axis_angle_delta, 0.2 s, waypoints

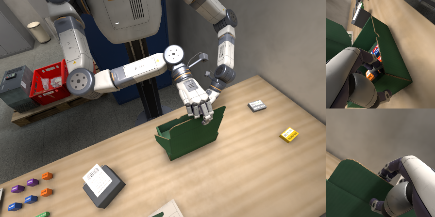R 569 140 282, 42 6 -91, 90 12 42, 30, tips 15 24 124, 23 69 125, 6 69 125, -10 40 66, -21 39 60. L 427 227 65, 31 -8 -95, -17 98 -14, 30, tips 15 -25 124, 24 -69 125, 6 -69 125, -10 -40 66, -22 -39 60. Base. Camera 824 -21 726, -60 8 -79, 26 96 -11

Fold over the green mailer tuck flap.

right position: 0.0 0.0 0.0; rotation: -0.14 -0.15 0.98 0.1; gripper: 2.3; thumb: 0.0 0.4 0.0; index: 0.0 -0.4 0.0; middle: 0.0 -0.4 0.0; ring: 0.0 0.0 0.0; little: 0.0 0.0 0.0
left position: 0.0 0.0 0.0; gripper: 2.0; thumb: 0.0 -0.6 0.0; index: 0.0 0.5 0.0; middle: 0.0 0.5 0.0; ring: 0.0 0.0 0.1; little: 0.1 0.0 0.0
base: 0.0 0.0 0.0
